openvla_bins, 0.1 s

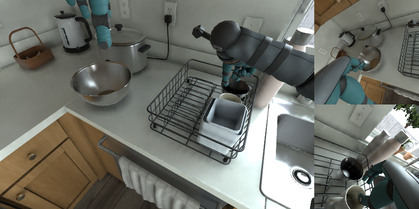R 252 -85 528, 12 65 75, 82 -49 29, 31, tips 15 25 125, 24 71 126, 6 71 126, -10 40 66, -21 39 60. L -77 -117 219, 0 71 70, 25 68 -69, 96, tips 15 12 123, 21 -106 124, 4 -106 125, -13 -107 122, -28 -104 102. Camera 511, 0 -71 -71

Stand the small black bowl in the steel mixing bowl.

131 124 134 130 136 132 63 128 131 128 128 126 128 128 126 128 128 128 128 128 128 127 128 128 128 128 128 128 255 128 128 128 128 128 128 128 128 128 128 128 128 128 128 128
